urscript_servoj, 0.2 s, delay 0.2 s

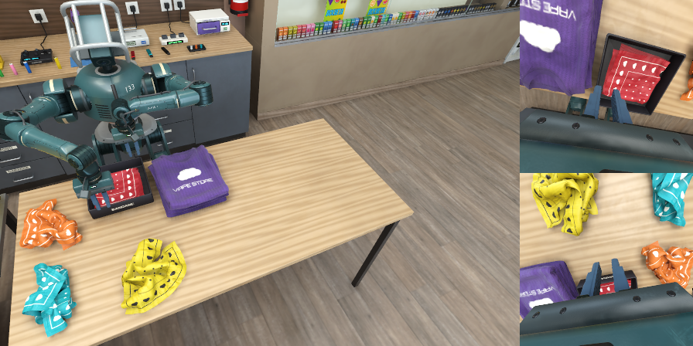R joints 111 21 -108 66 -71 86 42, 581 -138 223, 8 -1 -100, 0 -100 1, 20. L joints 108 18 -90 111 108 -89 93, 340 5 214, 0 0 -100, 0 -100 0, 20. Torso joints 351. Base. Camera 1397 16 1102, -61 33 -72, 43 90 6
servoj([1.9428, 0.3699, -1.8874, 1.1606, -1.2456, 1.4984, 0.7366]) # right
rq_move(208) # right
servoj([1.8869, 0.3143, -1.5670, 1.9426, 1.8826, -1.5538, 1.6225]) # left
rq_move(209) # left
set_torso([0.351])
set_base([0.000, 0.000, 0.0000])

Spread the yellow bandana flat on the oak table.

servoj([1.9334, 0.3703, -1.8921, 1.1794, -1.2688, 1.4588, 0.7558]) # right
servoj([1.8680, 0.3423, -1.5873, 1.9131, 1.8242, -1.5491, 1.5481]) # left
set_base([0.000, 0.000, -0.0002])
